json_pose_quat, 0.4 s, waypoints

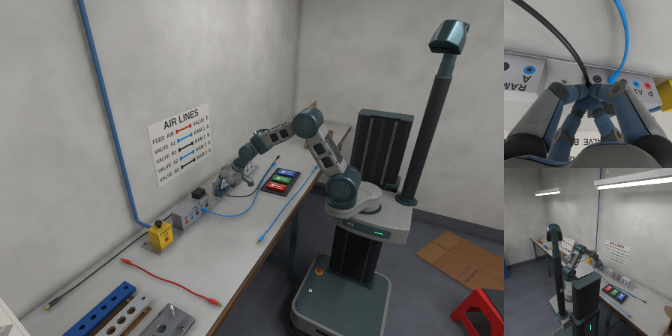R 284 -598 119, 16 -53 -83, 84 -38 40, 1, tips 0 -12 160, 14 0 159, 0 7 158, -8 0 158. Base. Camera 1150 93 822, -76 -45 -47, -51 86 -1
{"arm": {"position": [0.284, -0.598, 0.119], "rotation": [0.282, 0.826, 0.482, -0.070], "gripper": 0.001, "thumb": [0.000, -0.012, 0.160], "index": [0.014, 0.000, 0.159], "middle": [0.000, 0.007, 0.158], "ring": [-0.008, 0.000, 0.158]}, "base": [0.000, 0.000, 0.000]}

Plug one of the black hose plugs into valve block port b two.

{"arm": {"position": [0.295, -0.592, 0.118], "rotation": [0.269, 0.880, 0.376, -0.105], "gripper": 0.000, "thumb": [0.000, 0.028, 0.128], "index": [-0.039, 0.000, 0.108], "middle": [0.000, -0.042, 0.108], "ring": [0.040, 0.000, 0.109]}}
